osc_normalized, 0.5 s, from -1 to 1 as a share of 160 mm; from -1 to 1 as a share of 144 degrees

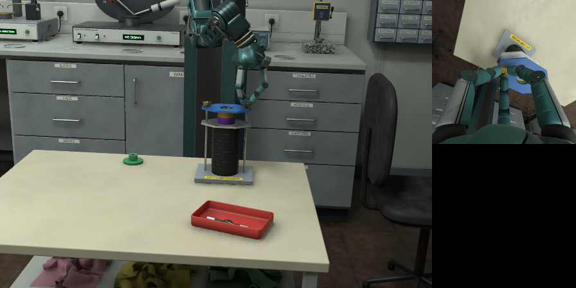R 411 380 244, 1 -1 -100, 42 -91 1, 14, tips 0 -15 152, 14 8 153, -13 8 152. Base. Camera 1868 1031 602, -85 -44 -30, -46 89 3

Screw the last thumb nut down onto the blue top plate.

[0.000, 0.003, 0.051, 0.001, 0.000, -0.187, 0.80, 0.000, -0.006, -0.002, 0.000, 0.000, 0.000, 0.000, 0.000, 0.000, 0.000, 0.000, 0.000]
